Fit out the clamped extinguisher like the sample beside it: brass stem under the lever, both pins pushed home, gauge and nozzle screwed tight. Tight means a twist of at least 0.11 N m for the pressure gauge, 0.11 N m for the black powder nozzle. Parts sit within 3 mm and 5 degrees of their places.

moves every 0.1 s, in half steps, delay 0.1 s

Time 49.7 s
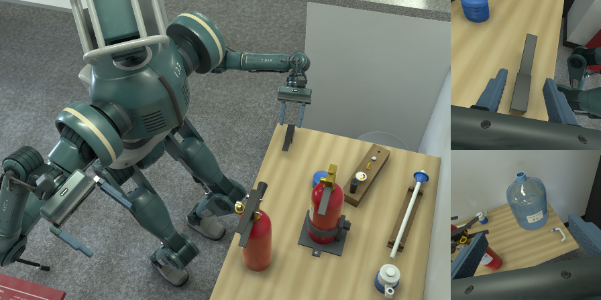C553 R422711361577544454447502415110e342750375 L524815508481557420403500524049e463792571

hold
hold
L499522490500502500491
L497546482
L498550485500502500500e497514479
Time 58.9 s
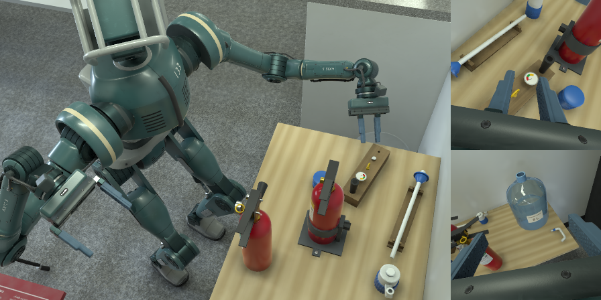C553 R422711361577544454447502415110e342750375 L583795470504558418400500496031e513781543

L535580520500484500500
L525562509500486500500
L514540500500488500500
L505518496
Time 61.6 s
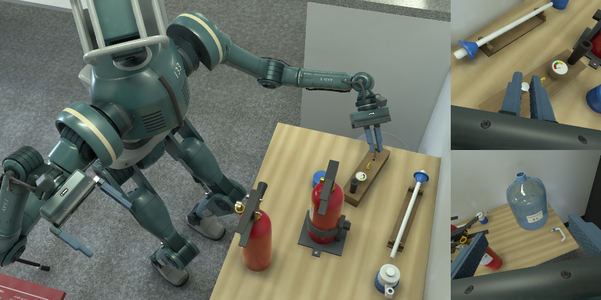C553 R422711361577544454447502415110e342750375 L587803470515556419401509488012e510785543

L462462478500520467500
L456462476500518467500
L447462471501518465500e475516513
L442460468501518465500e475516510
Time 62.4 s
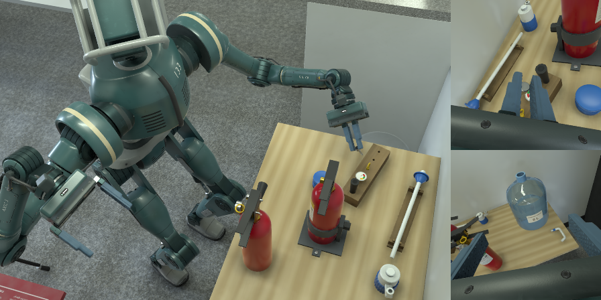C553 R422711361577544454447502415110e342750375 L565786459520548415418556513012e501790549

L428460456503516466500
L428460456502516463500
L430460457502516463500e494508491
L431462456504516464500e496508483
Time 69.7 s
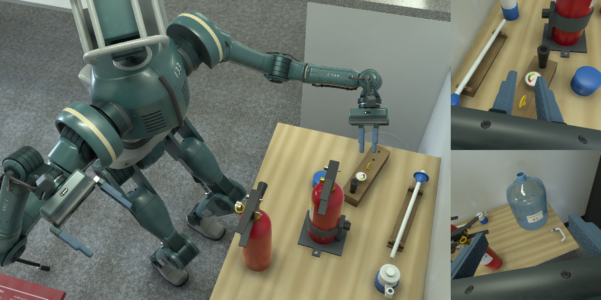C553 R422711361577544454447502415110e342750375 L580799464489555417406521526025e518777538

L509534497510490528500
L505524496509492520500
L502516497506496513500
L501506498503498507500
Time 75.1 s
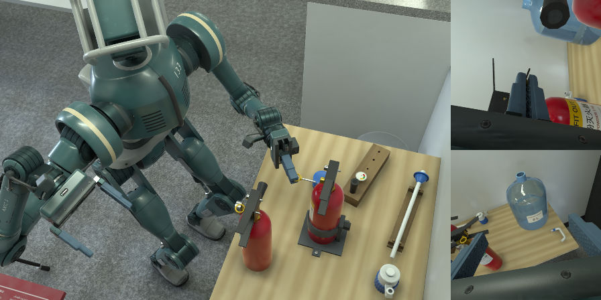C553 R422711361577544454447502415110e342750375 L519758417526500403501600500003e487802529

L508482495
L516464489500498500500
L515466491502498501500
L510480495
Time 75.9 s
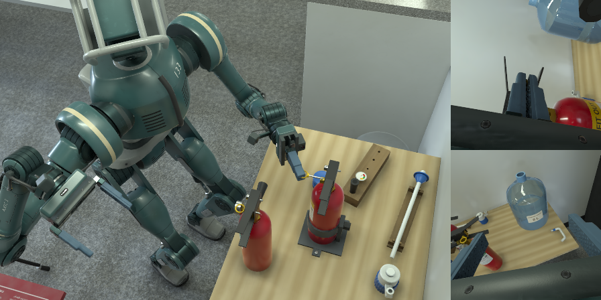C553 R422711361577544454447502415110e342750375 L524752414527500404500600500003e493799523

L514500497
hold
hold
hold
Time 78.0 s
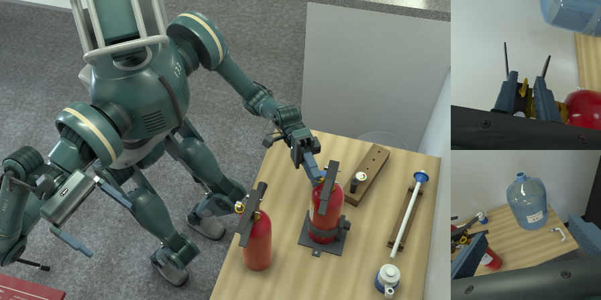C553 R422711361577544454447502415110e342750375 L532752414526500404500600500032e497797524

L490506572502502515500
L501516558505504529500
L515524547507506538500
L522530543508506539500
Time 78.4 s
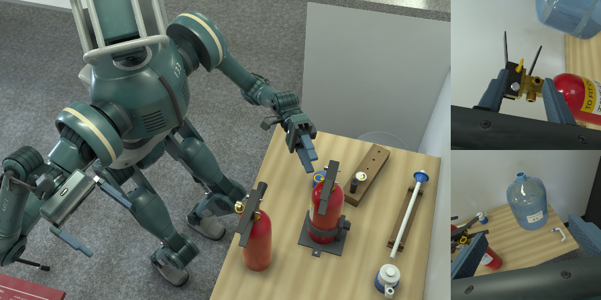C553 R422711361577544454447502415110e342750375 L532755427523508403482598504046e497796537

L532536542510504540500
L538540541510502540500
L544544542511500538500e508486531
L548548543511500538500
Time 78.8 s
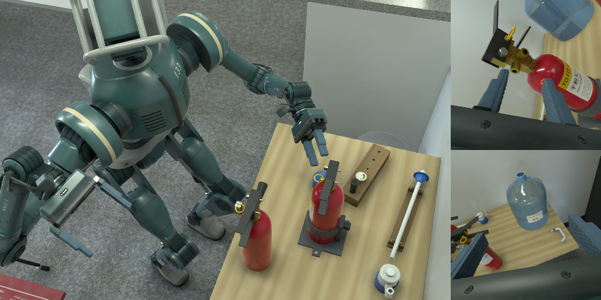C553 R422711361577544454447502415110e342750375 L539763436517521404456589511046e500792545

L552550541511498538500
L555554540511498538500
L556556538512496536500
L557556537512496536500
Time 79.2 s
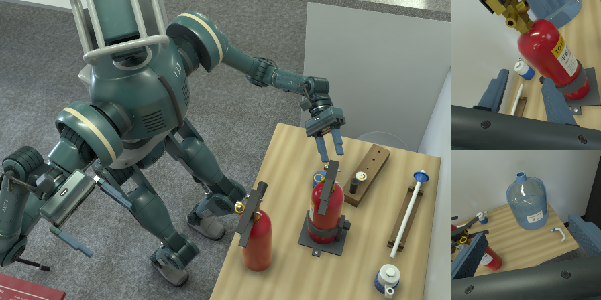C553 R422711361577544454447502415110e342750375 L552776445511534407431570517046e502789549

L557558534514494537500
L558560532515494536500
L554560530515492536500
L550560525515492536500e522488481
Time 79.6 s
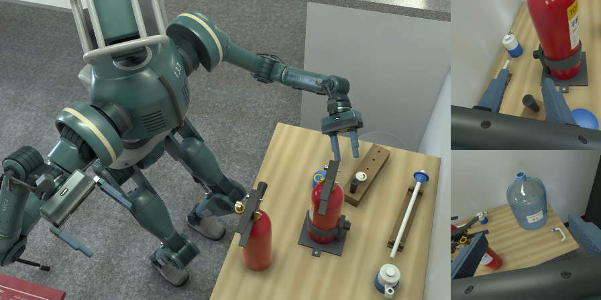C553 R422711361577544454447502415110e342750375 L563786451505544410416550520046e507786548

L545558522516490534500e522488476
L541556517516490534500e525486476
L536554514519488533500e526484474
L530550509519488533500
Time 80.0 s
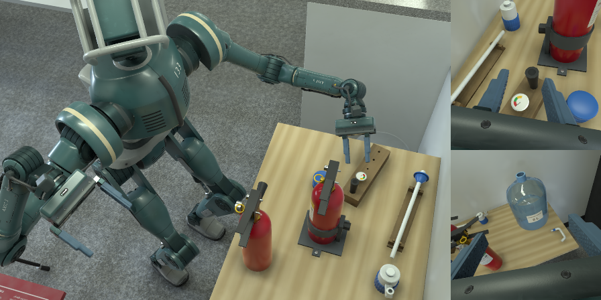C553 R422711361577544454447502415110e342750375 L572798455498555416405525518046e512783543

L521544504518486531500
L514540500516488527500
L507528497513490520500
L502518497509494513500
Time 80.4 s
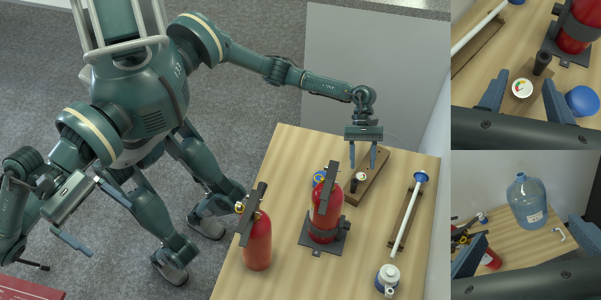C553 R422711361577544454447502415110e342750375 L575807455493563423401502511046e516780538

L500508500506496506500
hold
L500498500500500500500
hold
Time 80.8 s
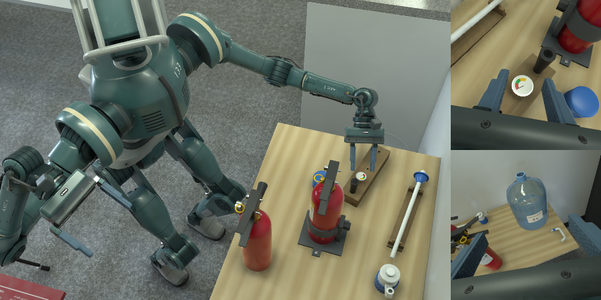C553 R422711361577544454447502415110e342750375 L575807455492564424401500510046e516780537

L499504497500500500497
L498522492498500499500
L500540486498502499500
L500542488
L500528496
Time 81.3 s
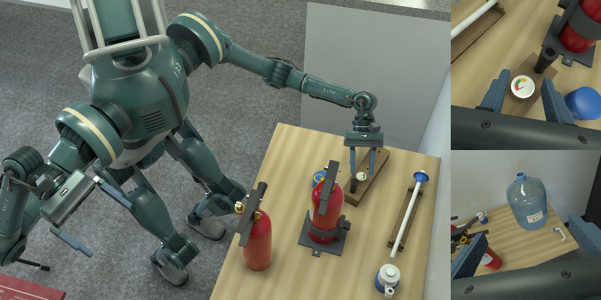C553 R422711361577544454447502415110e342750375 L575813453492564424401500511043e515781535

L500514500
L500506500
L500502500
L500500500500500500460
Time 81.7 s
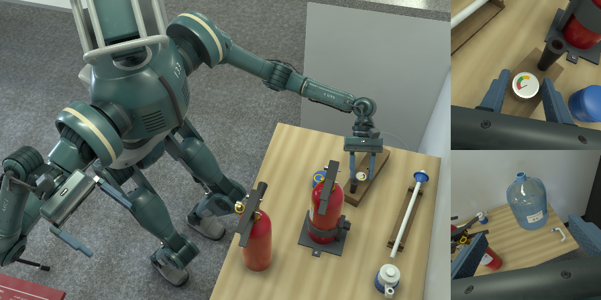C553 R422711361577544454447502415110e342750375 L575816452492564423401501511043e515782534

L500500500500500500460
L500500500500500500463
hold
hold
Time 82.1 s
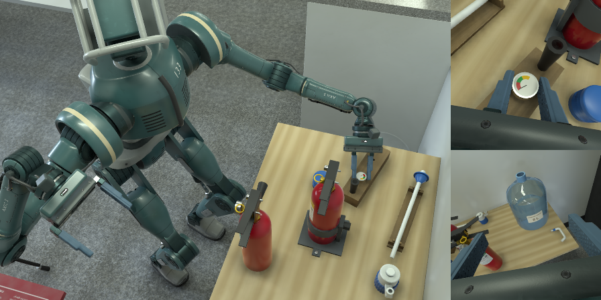C553 R422711361577544454447502415110e342750375 L575816452492564423401501511032e515782534

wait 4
L497470501498500499500
L491442499495500497500
L479428496487502487500e485510531
L461430494479504477500
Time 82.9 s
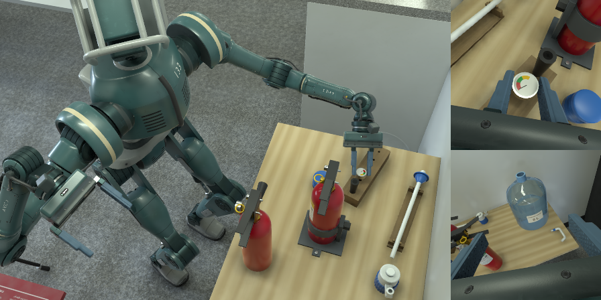C553 R422711361577544454447502415110e342750375 L571805452495560420401508511032e514782538

L445430489474504474500
L435428487474504474500
L425428483475504472500
L420428480476502470500e449528531
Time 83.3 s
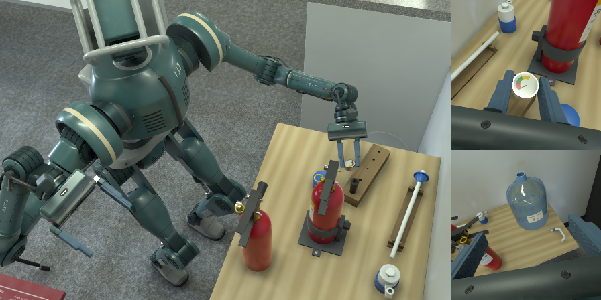C553 R422711361577544454447502415110e342750375 L560792450503546411404527511032e505787548

L418432476476500470500
L417434473476500470500
L420440470477500469500
L422448466477498469500
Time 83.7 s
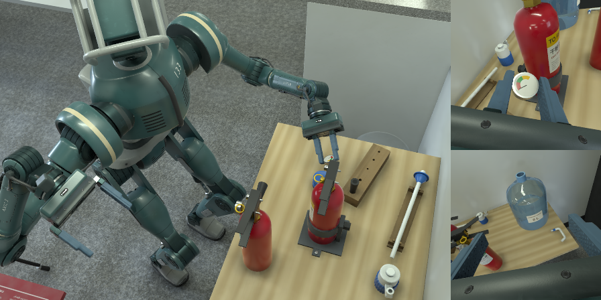C553 R422711361577544454447502415110e342750375 L542778445512529405413548504032e495793552

L427456462479496470500
L435462461479494470500
L443470459480494468500e443534466
L450476459480494468500
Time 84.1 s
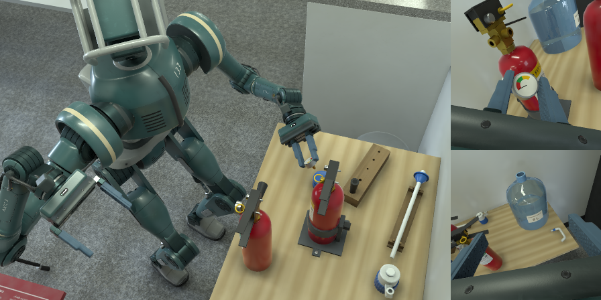C553 R422711361577544454447502415110e342750375 L527769436521509403428569490032e484800547

L459482457482492469500
L469490456482490469500
L480496457482488469500
L490500460483488470500
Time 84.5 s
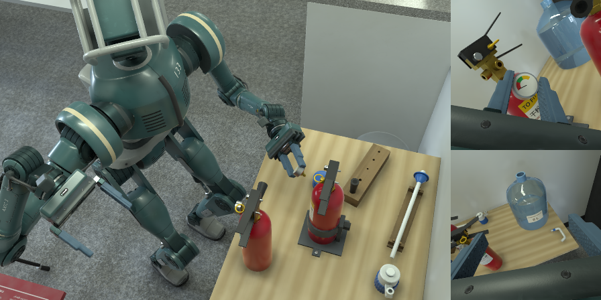C553 R422711361577544454447502415110e342750375 L522767428528492404444579477032e474804540

L498500463483488470500
L504500464483486470500
L511500472483484470500
L515498476487484473500
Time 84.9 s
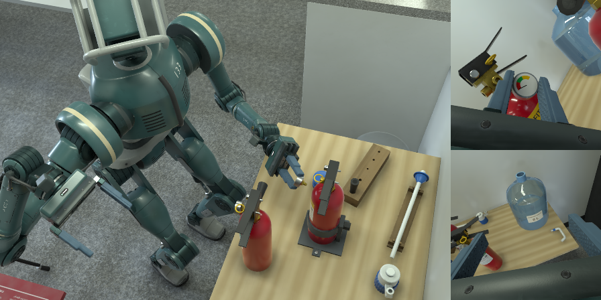C553 R422711361577544454447502415110e342750375 L522767420534474410465586462032e473805535

L517494485489486476500
L515490491490488482500
L511492498491492487500
L507492500495494492500
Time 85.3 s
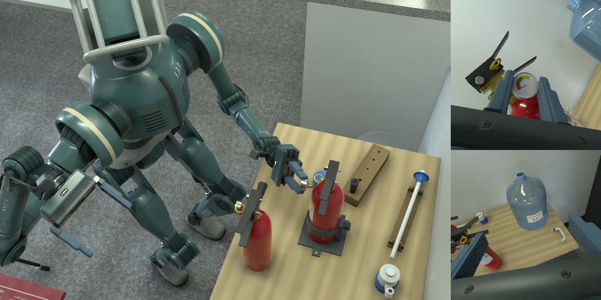C553 R422711361577544454447502415110e342750375 L525766418537463415481586454032e476805532

L504496500498496496500
hold
hold
hold
L506482502
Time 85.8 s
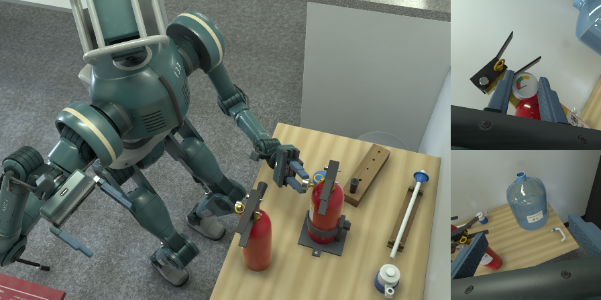C553 R422711361577544454447502415110e342750375 L526765418538461416483586452032e475805531

L511464505501500498500
L509464504
L506480502
L511492498
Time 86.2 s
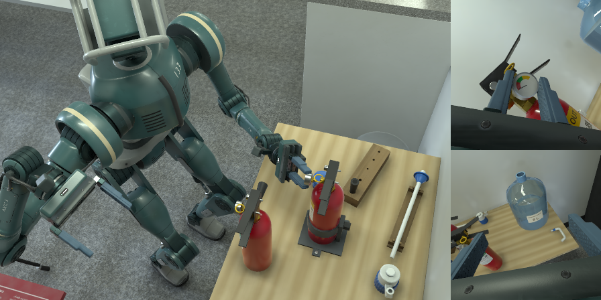C553 R422711361577544454447502415110e342750375 L527760419538461416484587453032e476805529

L518496495
L520500494
L519500493503500499500
L513500494515500495500
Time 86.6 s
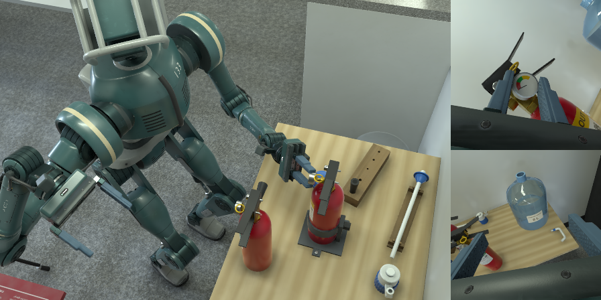C553 R422711361577544454447502415110e342750375 L531759418538461416484587453032e480804529

L510502495528498490500e495502485
L510502495535498487500e489504476
L508502495534498488500e492502476
L504500498521498492500e494500484
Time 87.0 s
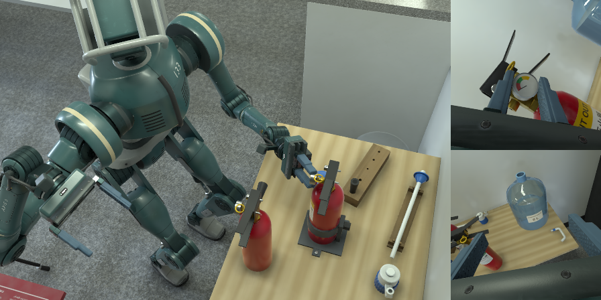C553 R422711361577544454447502415110e342750375 L530760418535476410490595471032e478805527

L500500500
L497498501
hold
hold
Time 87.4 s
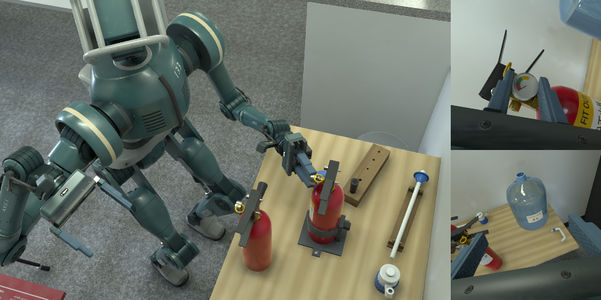C553 R422711361577544454447502415110e342750375 L530760418535481408492597477032e477805526

hold
L494498501
L492498502
L491498503
hold
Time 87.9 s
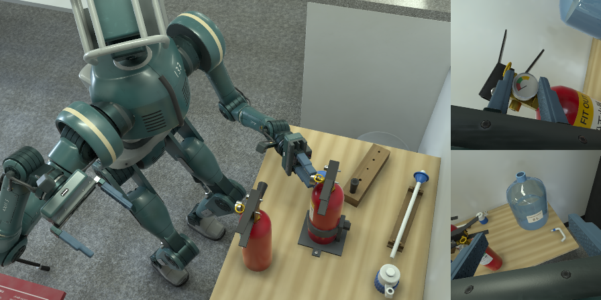C553 R422711361577545454447502415110e342750375 L530760418536481409492597477032e476805525

hold
L494500501500500500510
L500500500497500501507
L503500499488500504500
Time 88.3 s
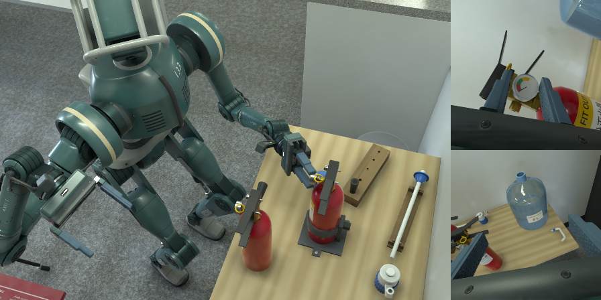C553 R422711361577544454447502415110e342750375 L530759418536481409492597476041e476805525

L504500498479502508500
L500500500473500509500
L501498503470500509500
L500498500469500511500
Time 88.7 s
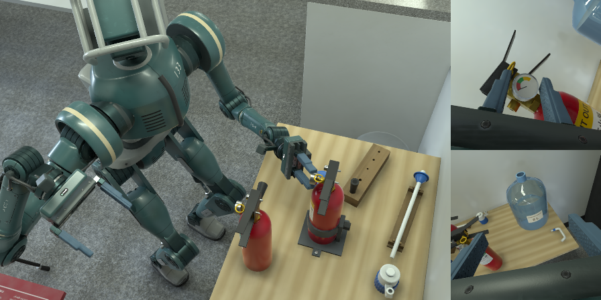C553 R422711361577544454447502415110e342750375 L530759418537467413486590460039e478805528

L502498501469500511500
L500498500472500510500
L498498499473500509496
L495494485482500505500
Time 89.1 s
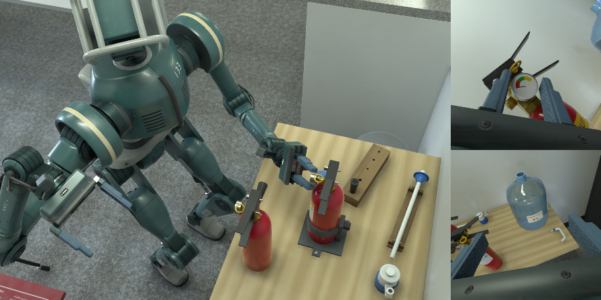C553 R422711361577544454447502415110e342750375 L530759418540452422480579442039e481804528

L492490476
L494484484
L501486503
L511506531
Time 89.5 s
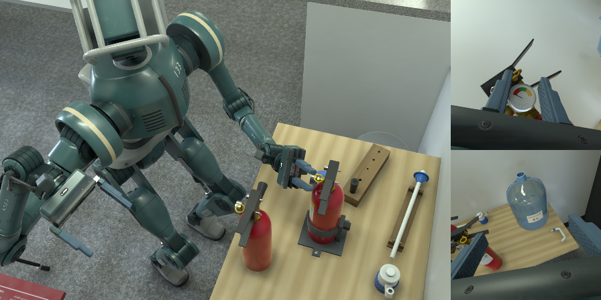C553 R422711361577544454447502415110e342750375 L530756415541451423479577439036e480804525

L517530544
L511532531
L502522501
L490496467
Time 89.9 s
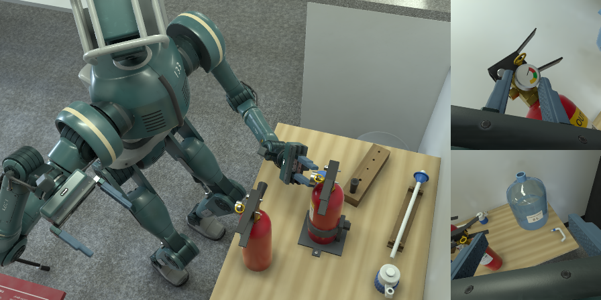C553 R422710361577544454447502415110e342750375 L532761420541450424479576439037e484803532

L484472454
L487470468
L497480498
L509506530
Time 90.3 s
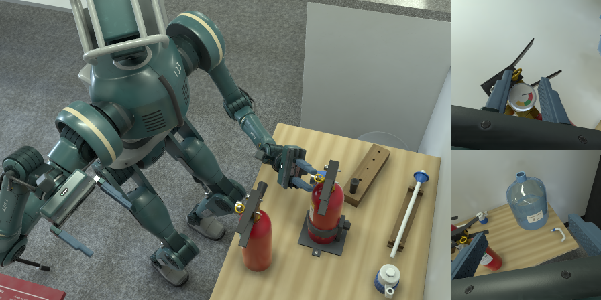C553 R422711361577544454447502415110e342750375 L530756416541450423479577439036e480804525

L517530544
L512532529
L502522501
L489496469
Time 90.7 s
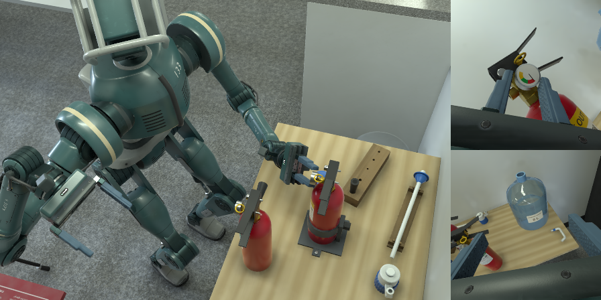C553 R422710361577544454447502415110e342750375 L532761420541450424479576439036e484802532

L484472454
L487470468
L497480498
L509506530
